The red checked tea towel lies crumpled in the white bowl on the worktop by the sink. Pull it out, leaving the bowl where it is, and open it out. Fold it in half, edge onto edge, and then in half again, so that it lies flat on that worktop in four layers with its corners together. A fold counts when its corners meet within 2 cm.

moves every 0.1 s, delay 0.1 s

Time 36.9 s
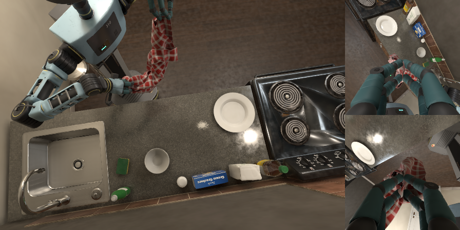C578 R445717332546584529415533541000t519495632i519511632m481507632r481491632e350689292 L490647374524586456460467414000t518505632i519495632m481494632r481507633e485650455

hold
hold
hold
hold
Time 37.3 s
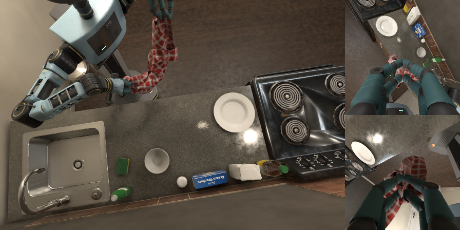C578 R445717333546584529415533541000t519495632i519511632m481507632r481491632e350689292 L491647374524586456460467414000t518505632i519495632m481494632r481507633e485650455

R500500502
hold
R501500502500501501500
R500499502
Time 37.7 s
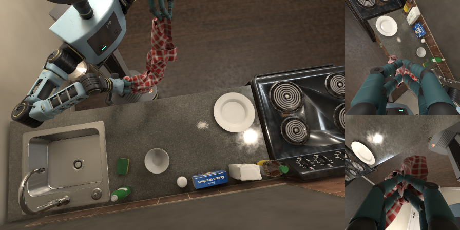C578 R445717333546584529415533540000t519495632i519511632m481508632r481491632e350689292 L490647374524586456460467414000t518505632i519495632m481494632r481507633e485650455

hold
hold
hold
hold
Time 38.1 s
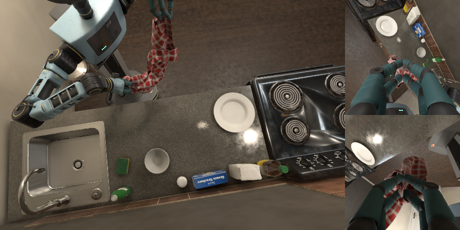C578 R445717333545584529415532541000t519495632i519511632m481508632r481491632e351689292 L490647374524586456460467414000t518505632i519495632m481494632r481507633e485650455

hold
hold
hold
hold
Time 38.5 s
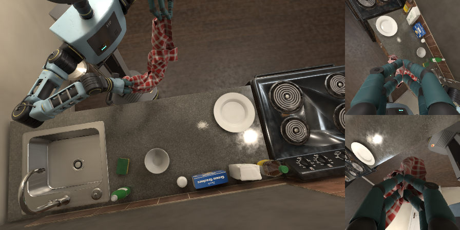C578 R445717333545584529415532541000t519495632i519511632m481508632r481491632e351689292 L490647374524586456460467414000t518505632i519495632m481494632r481507633e485650455

hold
hold
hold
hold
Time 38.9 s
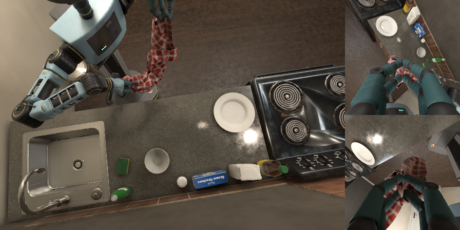C578 R445717333545584529415532541000t519495632i519511632m481508632r481491632e351689292 L490647374524586456460467414000t518505632i519495632m481494632r481507633e485650455

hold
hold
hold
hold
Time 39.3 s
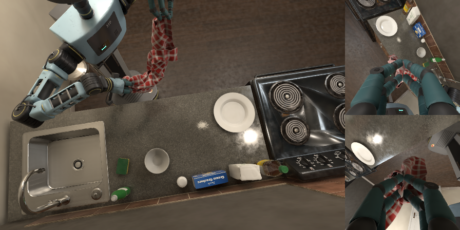C578 R445717333545584529415532541000t519495632i519511632m481508632r481491632e351689292 L490647374524586456460467414000t518505632i519495632m481494632r481507633e485650455

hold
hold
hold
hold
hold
